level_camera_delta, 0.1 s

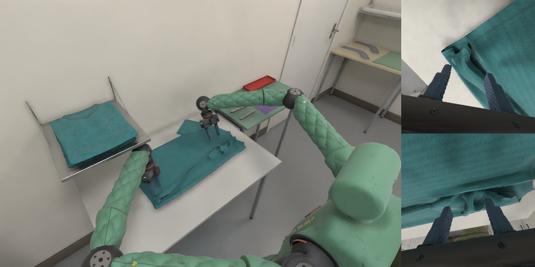R 83 908 984, 32 84 -43, 79 1 61, 53. L -216 924 616, 26 91 -34, 18 30 94, 54. Base. Camera 990, 0 67 74, 100 0 0

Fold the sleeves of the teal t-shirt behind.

R496492505504500503500 L499495504503500502500 B500500500
